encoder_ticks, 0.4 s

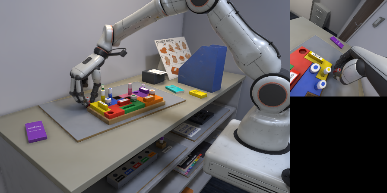R joints -4 37 79 24 68 -111, 705 177 795, 0 0 -100, 26 96 0, 11, tips 22 50 177, 34 82 178, 8 83 178, -14 57 86, -30 57 78. Torso joints 359. Base. Camera 13 748 1158, 53 -76 -36, -81 -58 3
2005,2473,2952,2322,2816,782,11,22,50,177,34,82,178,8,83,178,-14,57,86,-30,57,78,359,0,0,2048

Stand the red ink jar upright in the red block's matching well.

2005,2460,2948,2310,2832,791,0,23,66,172,32,74,175,8,77,175,-15,58,81,-30,59,73,360,0,0,2048
